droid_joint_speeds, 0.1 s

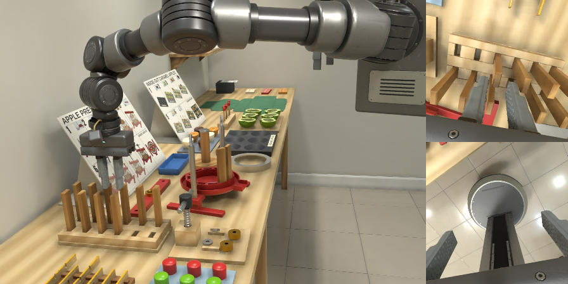R joints 129 9 -85 139 -64 32 -131, 281 -60 365, 0 0 -100, 0 -100 0, 110. L joints 102 46 -127 62 -69 20 37, 582 529 156, 0 0 -100, 94 33 0, 24. Torso joints 739. Base. Camera -88 1142 511, 51 -81 -29, -85 -53 -5

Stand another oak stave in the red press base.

[0.00, -0.01, 0.00, -0.02, -0.01, 0.00, -0.01, 0.00, -0.22, -0.02, 0.03, -0.10, 0.16, -0.03, -0.01, 0.78, -0.001, 0.000, 0.000, 0.00]
